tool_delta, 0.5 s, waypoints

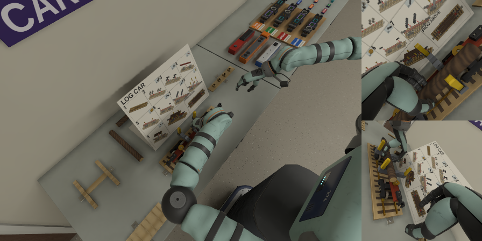R 244 679 534, -17 99 0, -99 -17 1, 25, tips 13 13 104, 12 66 106, 6 36 62. L 56 754 368, 13 99 -11, 75 -17 -64, 21, tips 12 -22 104, 20 -56 105, 5 -56 105. Base. Camera 1711, -4 87 49, 100 4 0

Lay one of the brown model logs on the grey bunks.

R500500500500500500501t499500500i500500500m500500500 L500500499500500500507t500504500i500496500m500496500 B500500500
